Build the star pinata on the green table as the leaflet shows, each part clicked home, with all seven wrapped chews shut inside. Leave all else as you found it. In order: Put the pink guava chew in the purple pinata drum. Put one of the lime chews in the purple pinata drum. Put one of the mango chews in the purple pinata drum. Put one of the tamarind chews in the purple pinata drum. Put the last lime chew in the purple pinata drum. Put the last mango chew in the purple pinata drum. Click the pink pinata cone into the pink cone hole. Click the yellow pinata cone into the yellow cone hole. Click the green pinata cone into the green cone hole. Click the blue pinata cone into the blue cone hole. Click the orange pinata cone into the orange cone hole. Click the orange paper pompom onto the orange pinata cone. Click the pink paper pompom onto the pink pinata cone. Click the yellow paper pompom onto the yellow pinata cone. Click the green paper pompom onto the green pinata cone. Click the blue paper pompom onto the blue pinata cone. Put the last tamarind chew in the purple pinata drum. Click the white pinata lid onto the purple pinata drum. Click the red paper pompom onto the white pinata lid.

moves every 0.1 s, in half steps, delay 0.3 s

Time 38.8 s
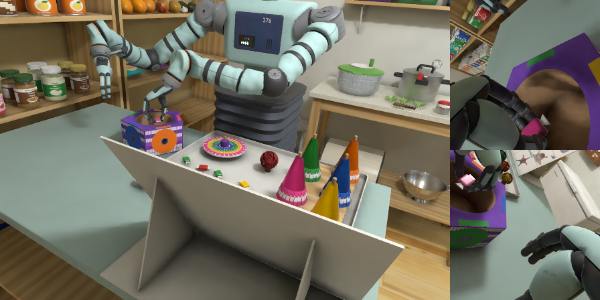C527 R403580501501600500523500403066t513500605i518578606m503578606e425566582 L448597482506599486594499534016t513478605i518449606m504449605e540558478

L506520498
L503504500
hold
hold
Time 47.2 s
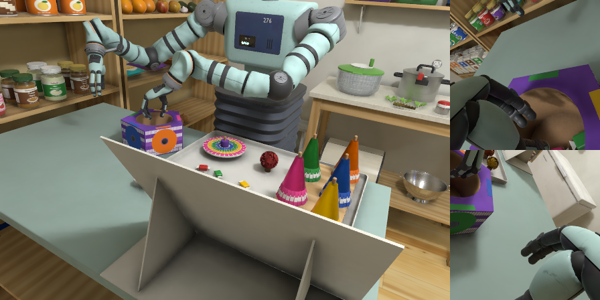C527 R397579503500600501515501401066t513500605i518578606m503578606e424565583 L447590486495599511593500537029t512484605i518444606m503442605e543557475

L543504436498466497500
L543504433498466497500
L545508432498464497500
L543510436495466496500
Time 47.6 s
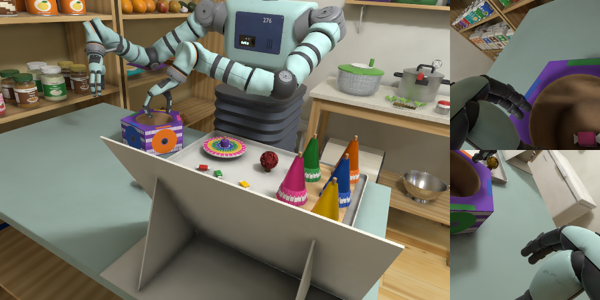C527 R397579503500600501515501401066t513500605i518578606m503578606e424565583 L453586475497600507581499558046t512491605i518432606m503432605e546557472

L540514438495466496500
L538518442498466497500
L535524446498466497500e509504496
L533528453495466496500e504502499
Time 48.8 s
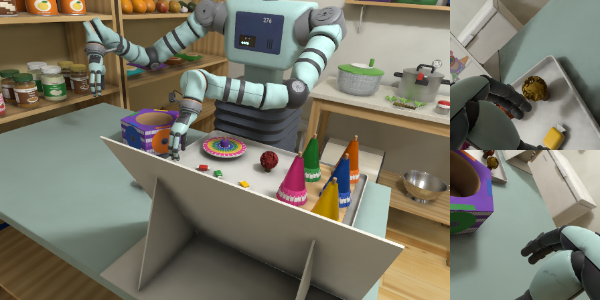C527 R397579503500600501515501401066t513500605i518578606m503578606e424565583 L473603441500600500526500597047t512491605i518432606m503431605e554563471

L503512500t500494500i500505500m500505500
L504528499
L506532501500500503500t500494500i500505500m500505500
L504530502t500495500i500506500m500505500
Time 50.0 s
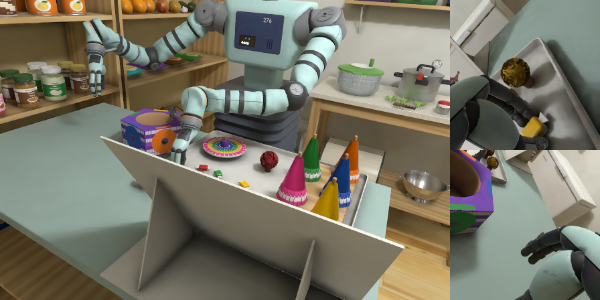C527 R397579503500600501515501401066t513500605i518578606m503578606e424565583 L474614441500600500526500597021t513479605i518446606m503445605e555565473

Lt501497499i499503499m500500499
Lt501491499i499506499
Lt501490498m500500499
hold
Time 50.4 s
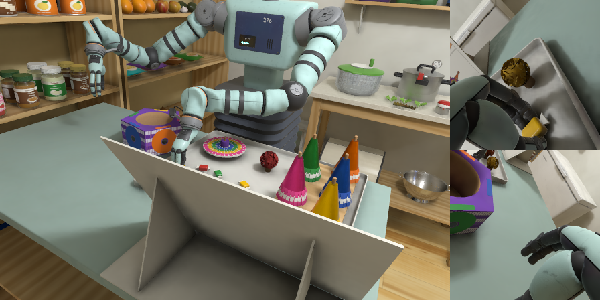C527 R397579503500600501515501401066t513500605i518578606m503578606e424565583 L474614441500600500525500597018t512479604i518448605m503449605e555565473

L503494500i500506498m500502500
L501478502500502500500
L501456504i500507498e499488488
L496438512499508498500
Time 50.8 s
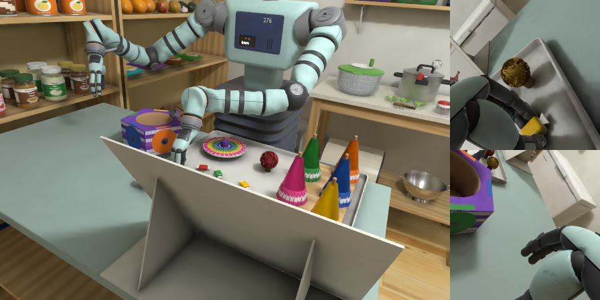C527 R397579503500600501515501401066t513500605i518578606m503578606e424565583 L474614441499600500525500597016t512476604i518448606m503448605e555565473

L489426522499514498500
L480418538498522497500
L474418550498528497500
L466426560498532497500e473474497
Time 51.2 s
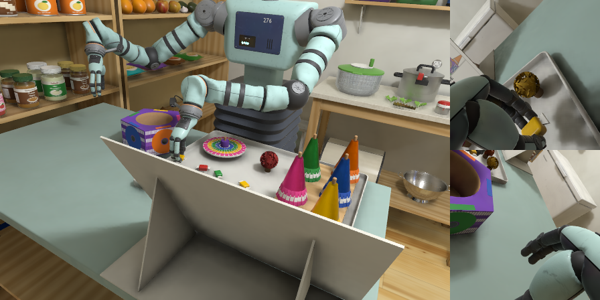C527 R397579503500600501515501401066t513500605i518578606m503578606e424565583 L472604443500600499530501595016t512477604i518448606m503448605e555563471

L462440568498534497500
L458460576497534495500
L454478581498534497500
L456494580498534497500
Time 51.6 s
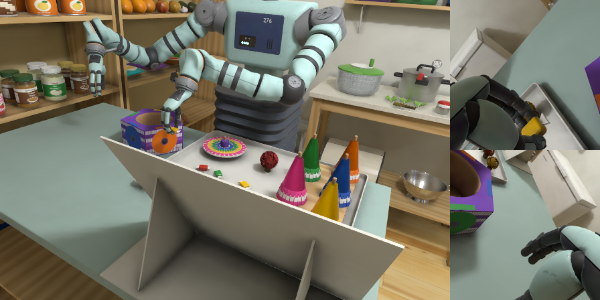C527 R397579503500600501515501401066t513500605i518578606m503578606e424565583 L466587454502600497550502587016t512477604i518448606m503448605e551559470

L458500576498536497500
L464508567498536497500
L470516555498534497500
L480544538495526496500
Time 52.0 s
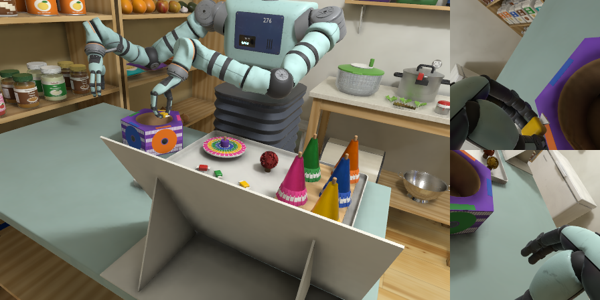C527 R397579503500600501515501401066t513500605i518578606m503578606e424565583 L455584472504600494571501570016t512477604i518448606m503448605e543556474

L492570523491520494500e494504512
L502576506491512494500e497496500
L508568494492504496500e499498498
L511554492495500496500e500504503
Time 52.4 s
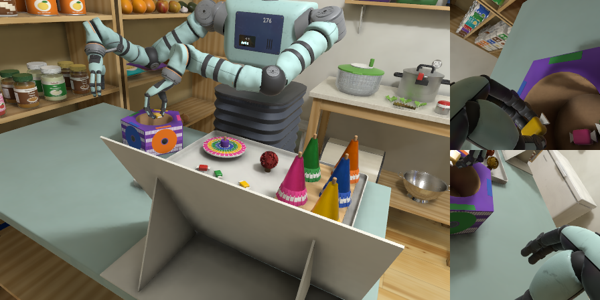C527 R397579503500600501515501401066t513500605i518578606m503578606e424565583 L449592482506599489585500553016t512477604i518448606m503448605e538555478

L510538493496500498500e497500502
L505518497e496496501
L504502499e497496500
hold
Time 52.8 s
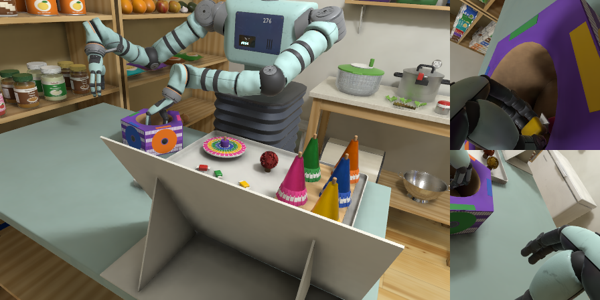C527 R397579503500600501515501401066t513500605i518578606m503578606e424565583 L450606481510598483587500550016t512477604i518448606m503448605e538556479

hold
L503496500t501495499i499505499
L501492502t500498500i500502500m500501500
L501478504501500502500t500501500i500499500m500499500
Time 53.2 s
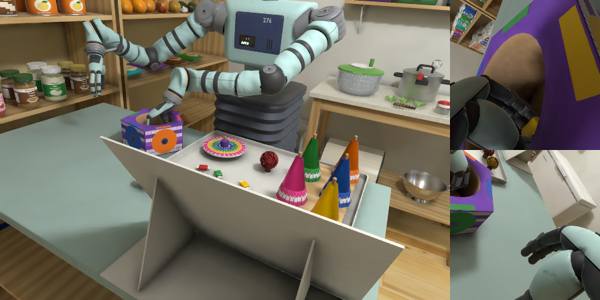C527 R397579503500600501515501401066t513500605i518578606m503578606e424565583 L450608481510598482587500549016t512477604i518448606m503448605e538555478

L499460506504500502500t500501500m500498500
L497436510508500504500t500502500i500498500m500497500
L495416511509498506500t500502500i500497500m500497500
L504416502510488508500t500505500i500493500m500494500
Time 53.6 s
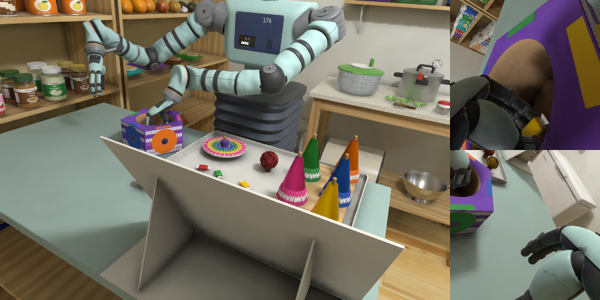C527 R397579503500600501515501401066t513500605i518578606m503578606e424565583 L450605481509598483587500549019t512478605i518447606m503447605e538555478

L519430489510480508500t501510500i500488499m500489500e506484481
L542460463506472505500t501511500i500487499m500488500
L565488440503466505500t501507500
L577504429502466503500i500496500
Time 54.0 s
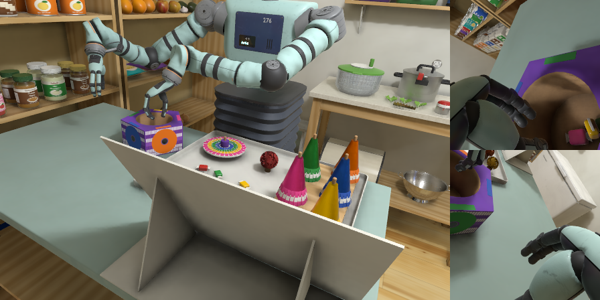C527 R397579503500600501515501401066t513500605i518578606m503578606e424565583 L450589482505599491584501555027t512482605i518442606m503442605e538551475

L580508427502468503500
L580512427502466503500e564518472
L579518428503464500500e562516476
L577524432503464500500e559518483
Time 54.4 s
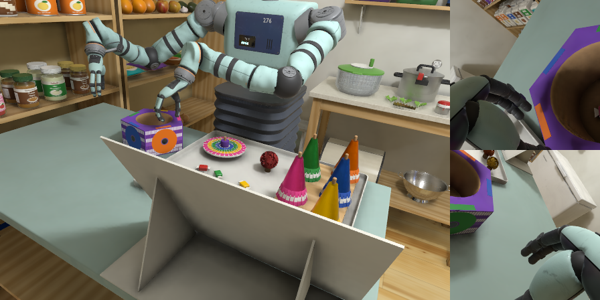C527 R397579503500600501515501401066t513500605i518578606m503578606e424565583 L463587469503600495568502573046t513490605i518431605m503432605e548554468

L573532434502464503500
L565538440502464503500
L556544451502468503500
L539546468501478502500
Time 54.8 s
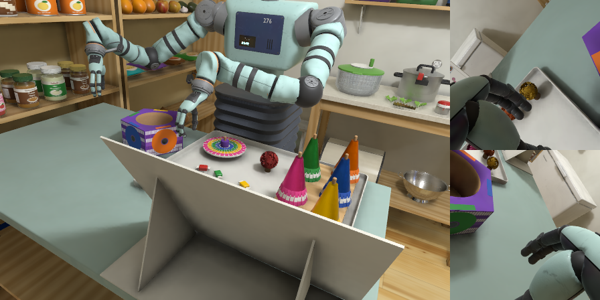C527 R397579503500600501515501401066t513500605i518578606m503578606e424565583 L480591453501600498547501588047t513490605i518431605m503432605e562558463

L523542484500488500500
L509524496
L503506500
hold
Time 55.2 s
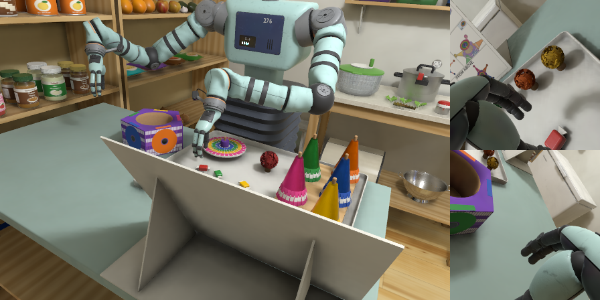C527 R397579503500600501515501401066t513500605i518578606m503578606e424565583 L490601444499600500528500596047t513490605i518431605m503432605e571563463

hold
L503508500t500496500i500503500m500503500
L504520499t500494500i500505500m500505500
L503524500i500505500m500505500
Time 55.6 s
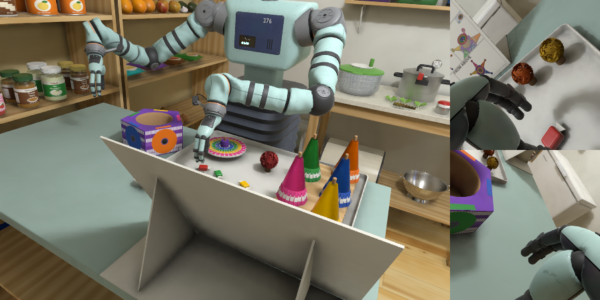C527 R397579503500600501515501401066t513500605i518578606m503578606e424565583 L490604444500600500527500596047t513490605i518431605m503432605e572564464

L503524500500500500500t500495500i500505500m500505500
L504524502t500496500i500505500m500505500e498500501
L504520502t500496500i500506500m500505500
L504514499t500496500i500506500m500505500
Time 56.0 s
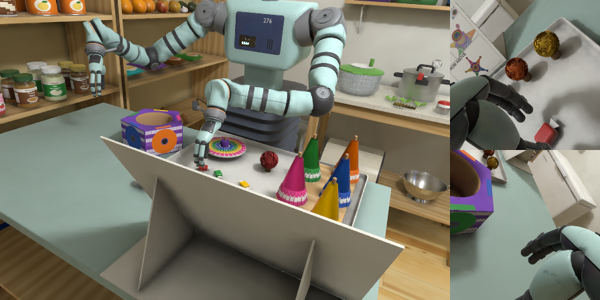C527 R397579503500600501515501401066t513500605i518578606m503578606e424565583 L490608443500600500527500596037t513485605i518436606m503436605e572565465

L503512500t500495500i500506500m500505500
Lt500495500i500506500m500505500
Lt500495500i500506500m500506500
Lt500495500i500506500m500506500
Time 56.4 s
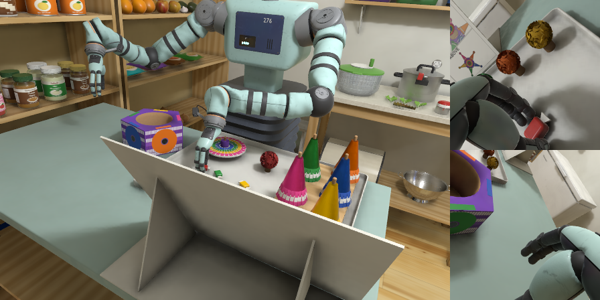C527 R397579503500600501515501401066t513500605i518578606m503578606e424565583 L490613443500600500527500596025t513481605i518443606m503443605e572566465

Lt500500499i500501500m500506500
Lt500497499i499503499m500501499
Lt500491498i499506498m500501499
Lt501489498
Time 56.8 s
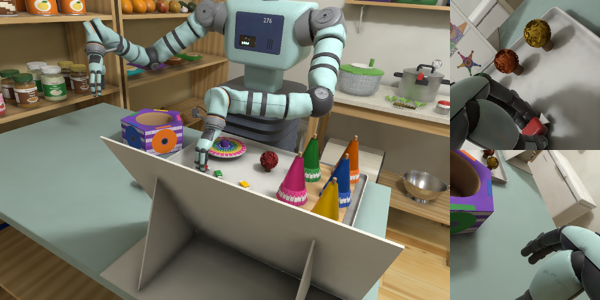C527 R397579503500600501515501401066t513500605i518578606m503578606e424565583 L490613443500600500527500596017t513478605i518448606m503449606e572566466

Lt501490498i500506498m500502499
L503494500
L503476500
L501454504500502500500
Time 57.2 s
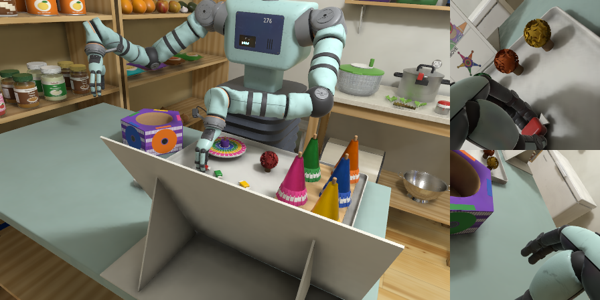C527 R397579503500600501515501401066t513500605i518578606m503578606e424565583 L490614443500600500527500596016t513477605i518448606m503449606e572566466

L489436515501508502500
L476424524501516502500e481476487
L463418538501524502500e472470485
L454420549504528502500e464470491
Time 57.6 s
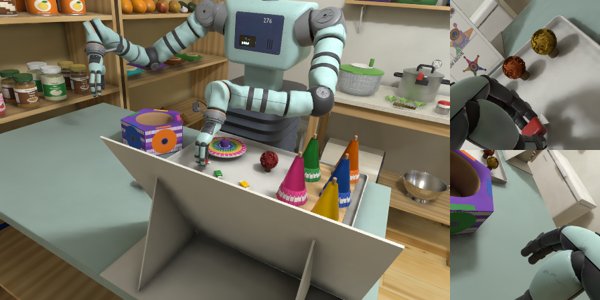C527 R397579503500600501515501401066t513500605i518578606m503578606e424565583 L490607444500600500528500596016t513477605i518448606m503449605e572565465

L446428555505530504500e456472497
L439442560503532505500e451474503
L435464568502530503500e445480512
L428480572502530503500
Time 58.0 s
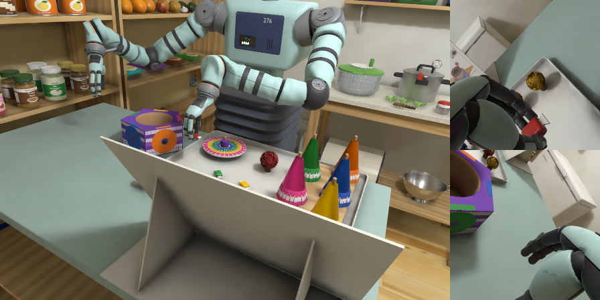C527 R397579503500600501515501401066t513500605i518578606m503578606e424565583 L480590453498600502546499589016t513477605i518448606m503449605e567559462

L427492573503532505500
L428500572503534505500
L435506568505536507500
L442516563505536507500
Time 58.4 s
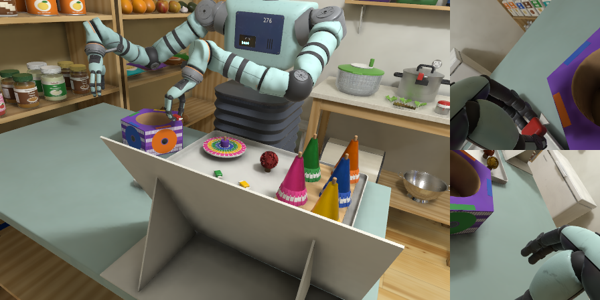C527 R397579503500600501515501401066t513500605i518578606m503578606e424565583 L465584468497600504565499576016t513477605i518448606m503449605e555555465

L452540553506528508500
L462566546510520510500
L477578533511512509500
L489574520510504508500
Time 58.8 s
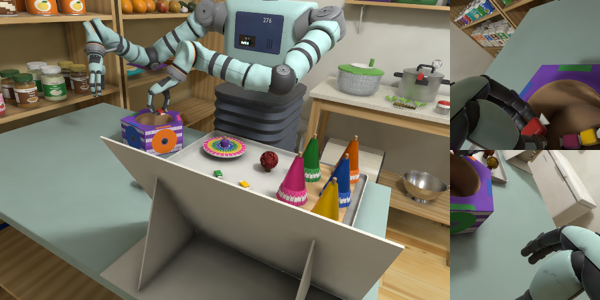C527 R397579503500600501515501401066t513500605i518578606m503578606e424565583 L450587483496600509583499556016t513477605i518448606m503449605e544553471

L495560513507500507500
L500544510
L502524506502500503500
hold
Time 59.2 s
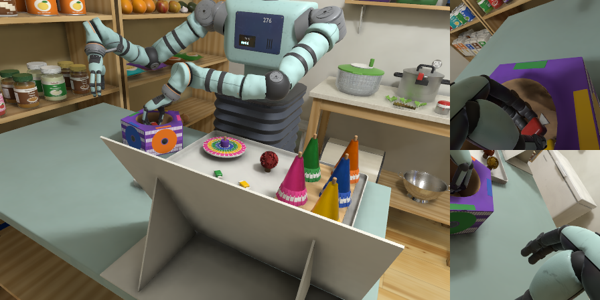C527 R397579503500600501515501401066t513500605i518578606m503578606e424565583 L444603490491598516587499550016t513477605i518448606m503449605e542559478

hold
hold
Lt501494499i499505499
L503502498t500498500i500502500m500501500
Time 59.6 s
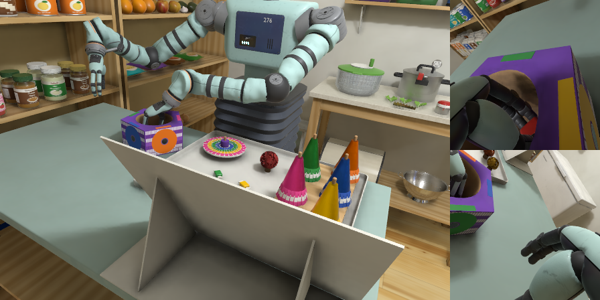C527 R397579503500600501515501401066t513500605i518578606m503578606e424565583 L444607491490598518587500549016t513477605i518448606m503449605e542561480

L505488494497498500500t500501500i500499500m500499500e500492490
L508468490496498498500t500501500m500498500
L511438485492500496500t500501500i500498500m500498500
L518420480491500494500t500502500i500497500m500497500
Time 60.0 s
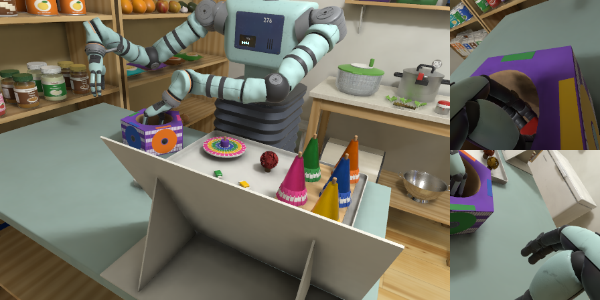C527 R397579503500600501515501401066t513500605i518578606m503578606e424565582 L444607491490598518587500550017t513477605i518447606m503448606e542561480

L530420469491502494500t500505500i500493500m500493500
L543430457489506495500t500510500i500489500m500488500
L560458443491508494500t500509500i500489500m500488500
L575488433495508496500
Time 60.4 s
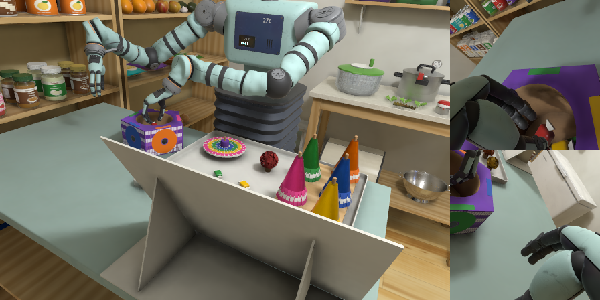C527 R397579503500600501515501401066t513500605i518578606m503578606e424565583 L446594486493599512587500550022t513479605i518445606m503445605e542557475

L583502430496508498500i500497499
L583504430496508498500e583496459
L581506431498508497500
L581508431498508497500
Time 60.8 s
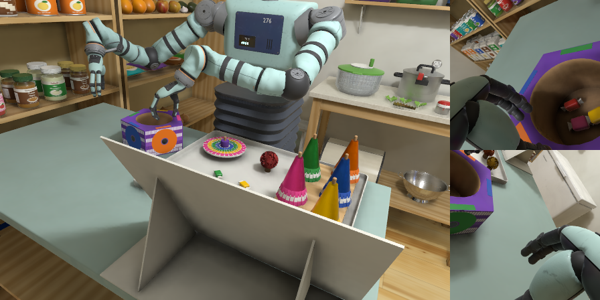C527 R397579503500600501515501401066t513500605i518578606m503578606e424565583 L460587473496600507589501545043t513489605i518433606m503433606e553554465

L581512431498508497500
L581516431496508498500
L579522432496508498500
L576528434496508498500
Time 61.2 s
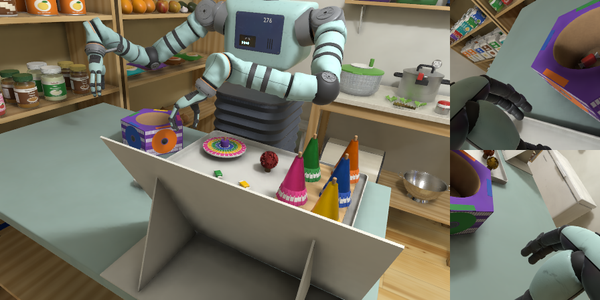C527 R397579503500600501515501401066t513500605i518578606m503578606e424565583 L477589458498600504592500539044t513489605i518433605m503432606e571554458

L571536441496508498500
L561542448496508498500
L542542466499506498500
L522538482
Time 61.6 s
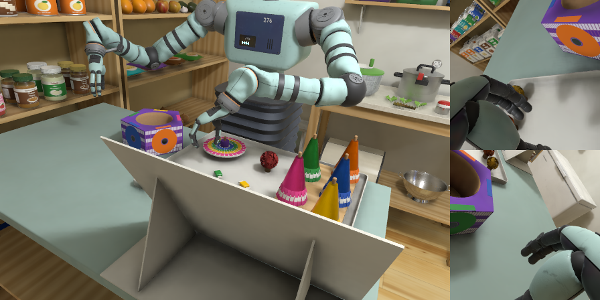C527 R397579503500600501515501401066t513500605i518578606m503578606e424565583 L494595443499600501594500533044t513489605i518433605m503432606e588553455

L508524494
L503506500
hold
hold
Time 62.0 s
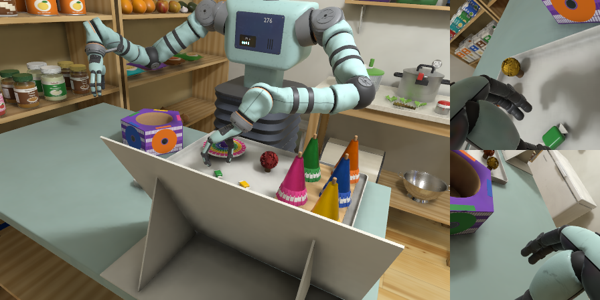C527 R397579503500600501515501401066t513500605i518578606m503578606e424565583 L502604436500600501595500530044t513489605i518433605m503432606e596555457

L501510502498500501500t500496500i500503500m501503500
L501524502498502501500t500494500i500505500m501505500
L502530503m500505500
L502528503t500495500i500505500m500505500
L501522502t500495500i500505500m500506500
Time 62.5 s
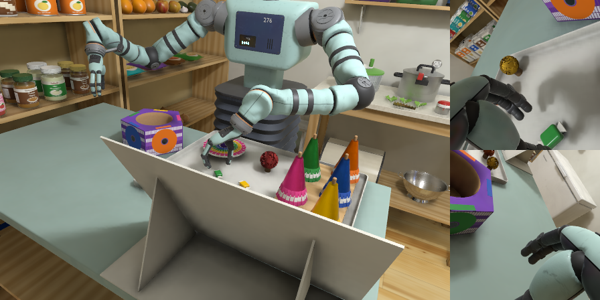C527 R397579503500600501515501401066t513500605i518578606m503578606e424565583 L501606436500600500595500530043t513488605i518433605m503433606e596556457

L501516502t500495500i500505500m500506500
Lt500495500i500504500m500506500
L503500500t500494499i500504500m500506499
L503498500t500494499i500505500m500506499
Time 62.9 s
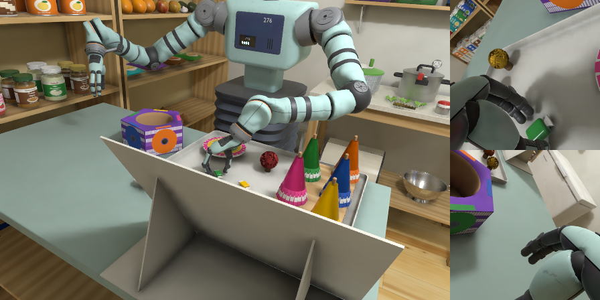C527 R397579503500600501515501401066t513500605i518578606m503578606e424565583 L501612436500600500596500529030t513482605i518440605m503439606e595559459

Lt500495500m500505500
Lt500501500i500505500m500499500
Lt500497499i499501499m500500499
Lt500493498i499503499m500502499
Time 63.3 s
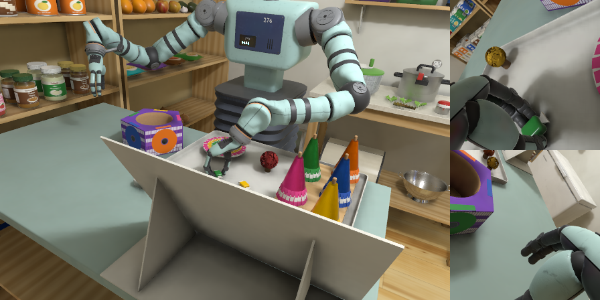C527 R397579503500600501515501401066t513500605i518578606m503578606e424565583 L501614436500600500596500529018t513477605i518445605m503447605e595560460

hold
L501494502t501493498i500504499
L501478502m500503499
L500458503
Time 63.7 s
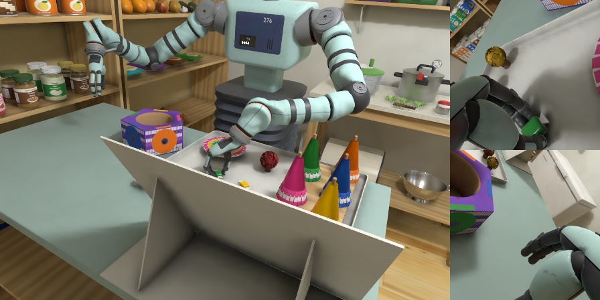C527 R397579503500600501515501401066t513500605i518578606m503578606e424565583 L501614436500600500596500529017t513476604i518446605m503447605e595560460

L491442511t500494499
L477432523497500500500
L464428535496498498500
L453428545
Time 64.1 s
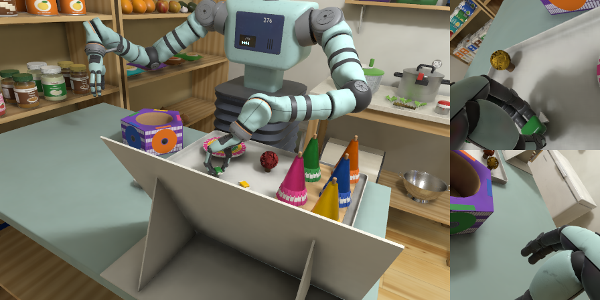C527 R397579503500600501515501401066t513500605i518578606m503578606e424565583 L501609436500600500596500529016t513476604i518446605m503447605e595558458

L445432551497498500500
L440440554
L436454559497500500500
L434466563496498498500
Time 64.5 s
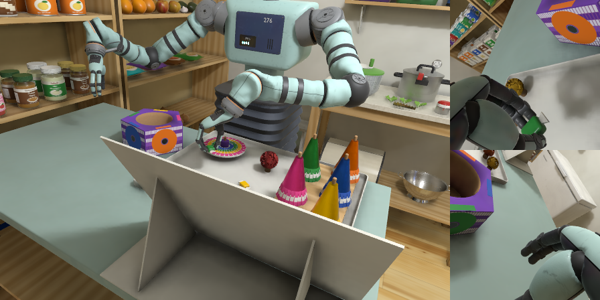C527 R397579503500600501515501401066t513500605i518578606m503578606e424565583 L493595443501600498595500530016t513476604i518447605m503447605e589553455

L431480565
L429490567497500500500
L429496567496500501500
L429500567496498501500
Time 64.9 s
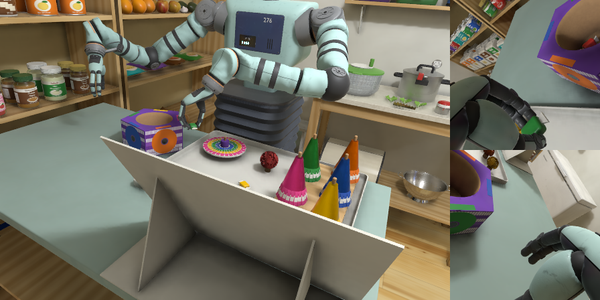C527 R397579503500600501515501401066t513500605i518578606m503578606e424565583 L479585456502600495595500531016t513476605i518447605m503447605e574549455

L429504567496498501500
L432510563496498501500
L443534552492498499500
L458556537489498498500
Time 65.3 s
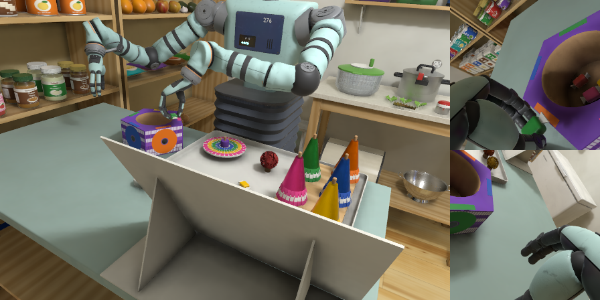C527 R397579503500600501515501401066t513500605i518578606m503578606e424565583 L463584470503600493595500532016t513476605i518447605m503447605e555549461

L480566514489500498500
L500566497489500498500
L509554491492500499500
L509538491494500499500
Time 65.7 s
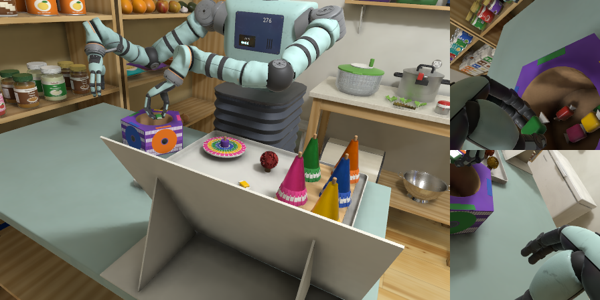C527 R397579503500600501515501401066t513500605i518578606m503578606e424565583 L449592482505599487594500534016t513476605i518447605m503447605e541550472

L507518495496500501500
hold
hold
hold
